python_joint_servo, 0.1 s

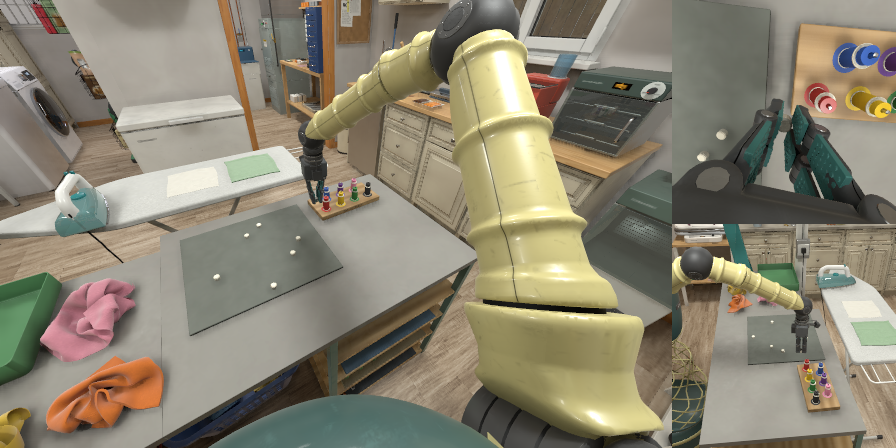R joints 129 20 24 84 -39 -55 27, 861 -240 117, 1 0 -100, -5 -100 0, 13. Torso joints 568. Base. Camera 129 -32 626, 71 -28 -65, -37 -93 0
arm.servo_j([2.246, 0.356, 0.413, 1.474, -0.674, -0.960, 0.479])
arm.gripper.move(0.013)
torso.move(0.568)
base.move(0.000, 0.000, 0.000)

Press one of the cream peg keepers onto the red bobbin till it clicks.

arm.servo_j([2.245, 0.386, 0.413, 1.400, -0.671, -1.026, 0.414])
arm.gripper.move(0.000)
torso.move(0.569)
